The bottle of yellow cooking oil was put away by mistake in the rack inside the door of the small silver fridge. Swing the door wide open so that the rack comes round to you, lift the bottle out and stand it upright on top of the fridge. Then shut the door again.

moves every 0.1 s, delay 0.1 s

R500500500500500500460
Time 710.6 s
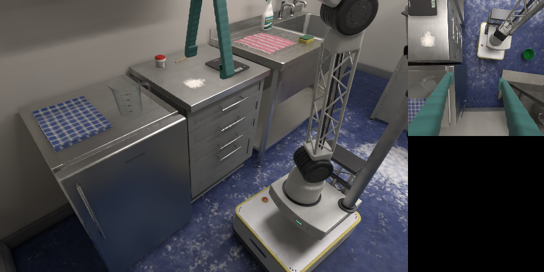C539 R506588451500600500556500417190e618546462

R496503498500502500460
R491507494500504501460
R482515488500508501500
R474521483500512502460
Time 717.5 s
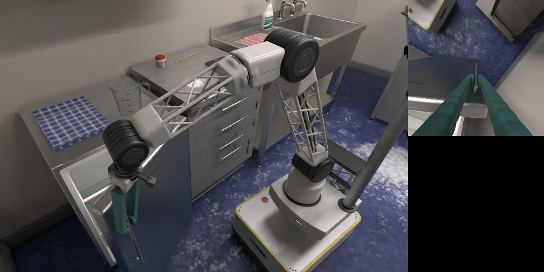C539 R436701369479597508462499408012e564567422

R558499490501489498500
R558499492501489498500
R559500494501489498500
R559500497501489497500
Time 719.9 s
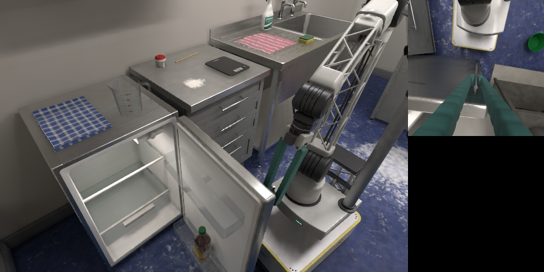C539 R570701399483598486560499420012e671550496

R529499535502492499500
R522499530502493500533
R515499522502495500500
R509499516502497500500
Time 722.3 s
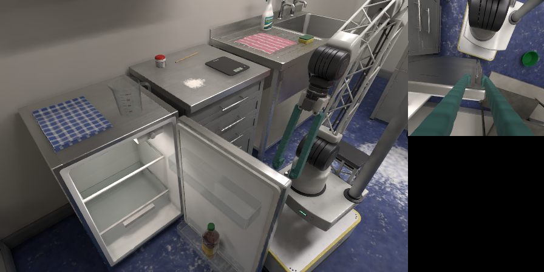C539 R584679414485598486570500429045e692537510

hold
hold
hold
R499491500501500499525
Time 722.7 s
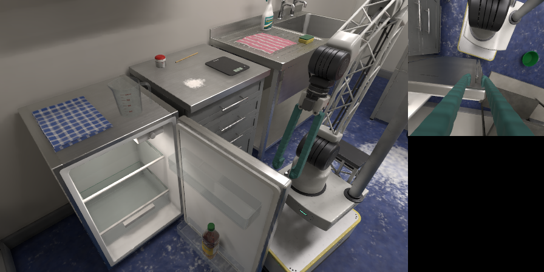C539 R584679414485598485570500429045e692537510

R498481501502500498500
R493469500503500497500
R486461497504499496500
R473462491506499495500
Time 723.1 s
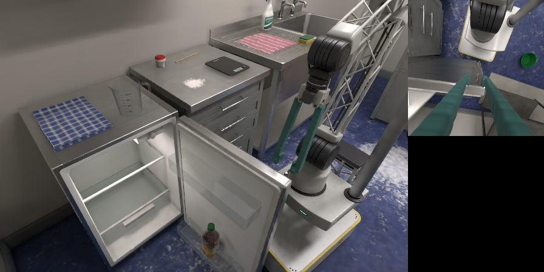C539 R581667414489599489571500429056e690535506

R462469487506499495500
R456481483506500495500
R455491482506500495500
R453498480506499496500
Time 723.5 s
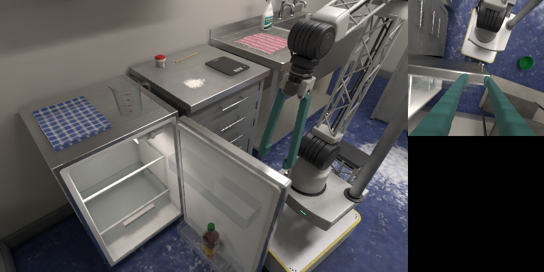C539 R565658408497600497571500430070e669526486

R454501480505499496500
R454503480505500497500
R453505480505500497500
R454506481505499497500
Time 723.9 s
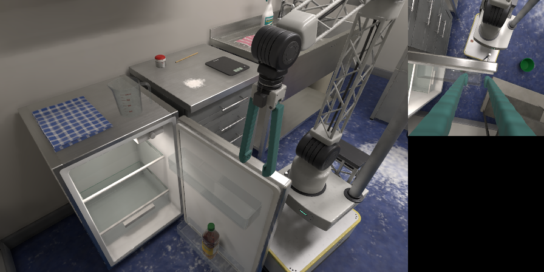C539 R548659400503600503572500430070e650523472

R454510483505499496500
R454514484505499496500
R455522486505500497500
R457528488505500497500
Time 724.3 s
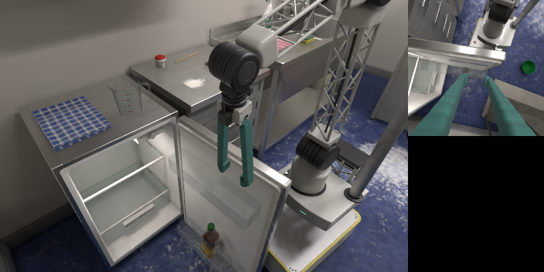C539 R528663393511599511572500431070e623524453

R460535492505499496500
R463541495505499496500
R470546499506499496500
R475549502506499497500
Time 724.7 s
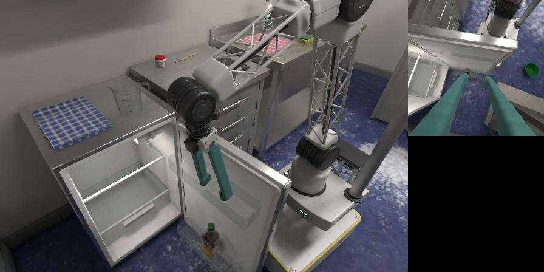C539 R512679390518597519573500432070e597530437

R479552505505499497500
R482552508505499497500
R486554509505499496500
R490554510506499496500
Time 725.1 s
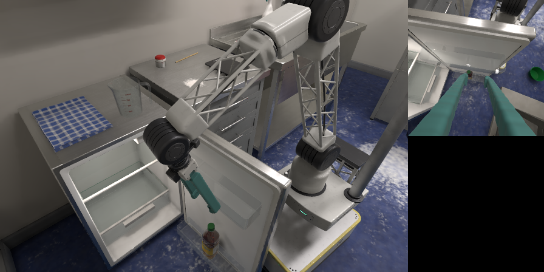C539 R504701393525593527574500432070e576539425

R491554511506499496500
R492554511505499496500
R492554512505499496500
R491554512505499496500
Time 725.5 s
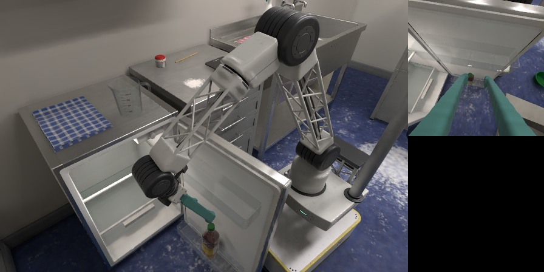C539 R500726398532588536575500433070e553555412

R491554512505499496500
R492554512505499496500
R493554512506499496500
R493554512506499496500
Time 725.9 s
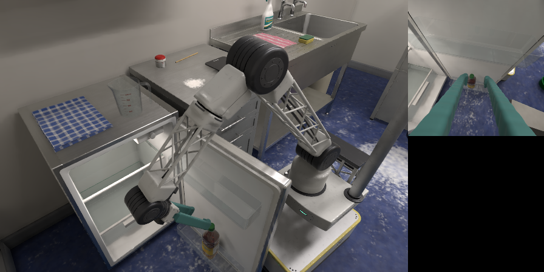C539 R496746402538583542575500434070e539567405

R496554513505499496500
R498554515505499496500
R501554517504499497500
R504553518503499498500
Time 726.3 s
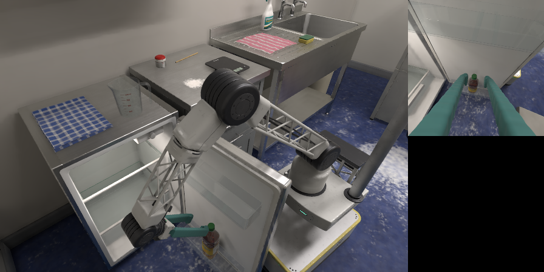C539 R495769408543576549575499434070e521587397

R509550520
R514549522
R518542523
R521536522
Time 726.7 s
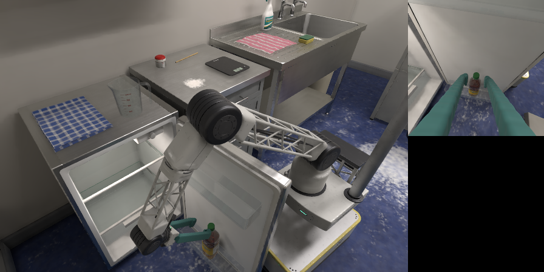C539 R499791417545573551576499435070e510601394

R517526517
R512518511
R506508506
hold
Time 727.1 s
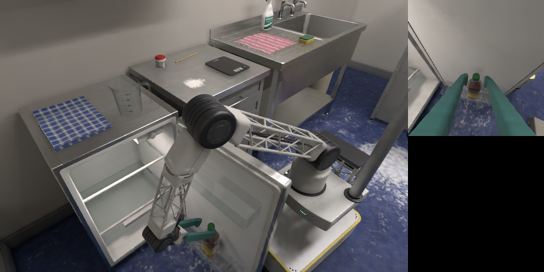C539 R506801423544574551576500435070e507605394

hold
hold
hold
R502505503500500500489
R506511507
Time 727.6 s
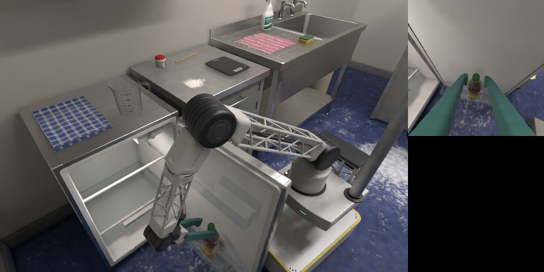C539 R506801424544574551576500435070e507605395

R510519512
R512523515
R511523515
R509518512
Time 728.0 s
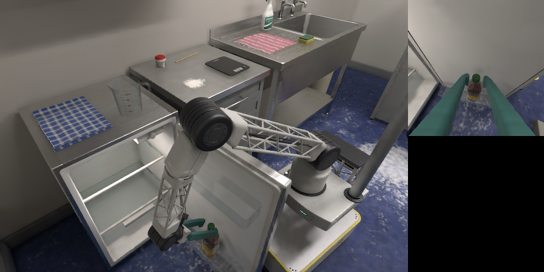C539 R510808428544574551576500435059e504609395

R508513509
R506510507
R503506504
hold
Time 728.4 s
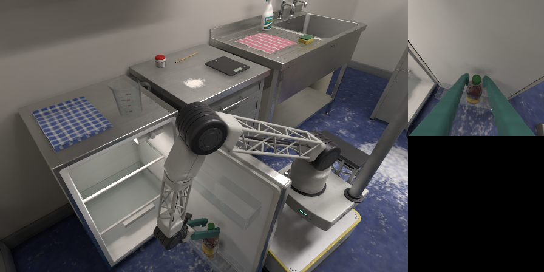C539 R513814432544574551576500435059e501613396

hold
R500500500500500500460
R500500500500500500460
R500500500500500500460
hold
